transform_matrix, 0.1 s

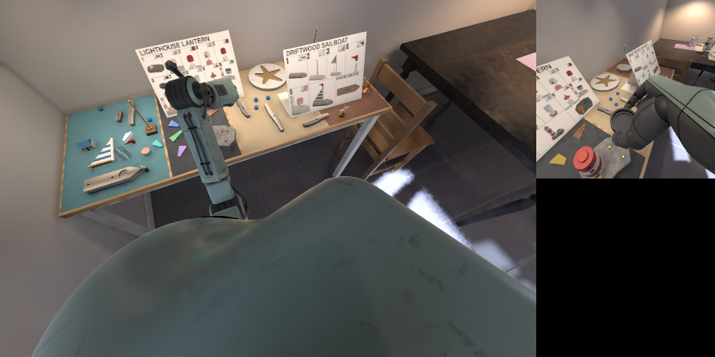R 605 -369 263, 53 -13 -84, -24 -97 0, 35, tips 19 19 149, 20 92 150, 8 54 76, -13 51 67. Base. Head -48 63. Camera 72 -47 788, 31 -34 -89, -74 -67 0
matrix: 0.811 -0.237 0.535 0.605 -0.199 -0.971 -0.130 -0.369 0.550 -0.001 -0.835 0.263; gripper: 0.035; thumb: 0.019 0.019 0.149; index: 0.020 0.092 0.150; middle: 0.008 0.054 0.076; ring: -0.013 0.051 0.067
base: 0.000 0.000 0.000
head: -0.838 1.095

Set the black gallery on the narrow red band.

matrix: 0.828 -0.092 0.553 0.630 -0.078 -0.996 -0.049 -0.364 0.555 -0.002 -0.832 0.239; gripper: 0.020; thumb: 0.021 0.032 0.147; index: 0.021 0.079 0.148
